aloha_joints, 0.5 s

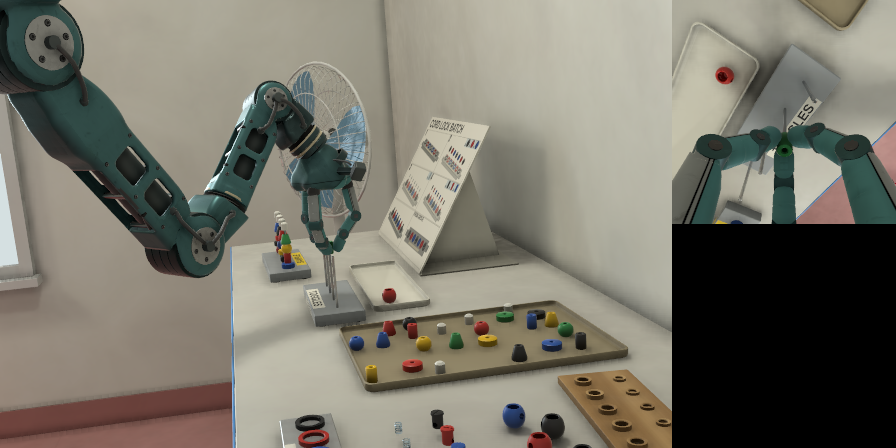R joints -36 30 110 -27 -105 -155, 474 222 894, 2 -2 -100, -100 8 -2, 9, tips 0 -12 152, 11 6 152, -12 7 152. Torso joints 591. Base. Camera 182 -1030 1163, 23 96 -18, 96 -25 -9
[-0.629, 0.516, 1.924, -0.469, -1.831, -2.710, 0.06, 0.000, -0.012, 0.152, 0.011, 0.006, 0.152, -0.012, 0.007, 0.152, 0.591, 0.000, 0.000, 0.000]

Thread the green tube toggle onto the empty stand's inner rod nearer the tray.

[-0.629, 0.441, 1.865, -0.457, -1.711, -2.649, 0.00, 0.000, -0.004, 0.148, 0.001, 0.001, 0.146, -0.002, 0.001, 0.146, 0.591, 0.000, 0.000, 0.000]
